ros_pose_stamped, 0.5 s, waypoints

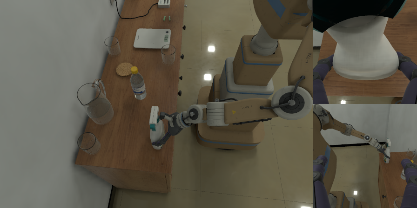R 284 -67 560, -3 96 -27, 99 0 -12, 126, tips 0 -74 146, 0 74 147. L 494 498 98, 69 4 -72, 3 -100 -2, 94, tips 0 57 146, 0 -54 147. Camera 398 828 913, 12 -49 -86, -99 -11 -7
right_pose: {position: {x: 0.2839, y: -0.0673, z: 0.5603}, orientation: {x: -0.588, y: -0.539, z: -0.391, w: 0.459}}
right_gripper: {position: 0.1261}
right_thumb: {thumb_x: 0.0000, thumb_y: -0.0744, thumb_z: 0.1461}
right_index: {index_x: 0.0000, index_y: 0.0736, index_z: 0.1467}
left_pose: {position: {x: 0.4935, y: 0.4983, z: 0.0975}, orientation: {x: -0.928, y: -0.011, z: -0.373, w: 0.015}}
left_gripper: {position: 0.0936}
left_thumb: {thumb_x: 0.0000, thumb_y: 0.0566, thumb_z: 0.1461}
left_index: {index_x: 0.0000, index_y: -0.0536, index_z: 0.1468}

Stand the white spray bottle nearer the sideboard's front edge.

right_pose: {position: {x: 0.2842, y: -0.0668, z: 0.5603}, orientation: {x: -0.588, y: -0.539, z: -0.392, w: 0.459}}
left_pose: {position: {x: 0.4936, y: 0.4983, z: 0.0995}, orientation: {x: -0.929, y: -0.011, z: -0.370, w: 0.014}}
left_gripper: {position: 0.0787}
left_thumb: {thumb_x: 0.0000, thumb_y: 0.0214, thumb_z: 0.1432}
left_index: {index_x: 0.0000, index_y: -0.0010, index_z: 0.1349}
